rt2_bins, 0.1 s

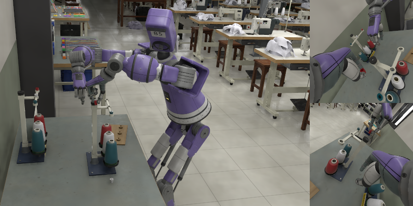R 541 -40 290, 0 0 -100, 32 95 0, 16, tips 15 25 124, 16 68 126, 6 44 74, -10 40 66. L 558 170 367, 0 0 -100, -62 78 0, 2, tips 15 -36 124, 16 -62 125, 7 -45 63, -10 -43 55. Base. Camera 1189 1596 985, -52 -77 -37, -84 53 6

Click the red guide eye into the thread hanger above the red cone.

0 128 128 128 128 128 128 214 128 128 128 128 128 128 128 128 128 128 128 128 118 113 132 129 127 122 255 128 128 128 128 128 128 128 128 128 128 128 128 128 128 128
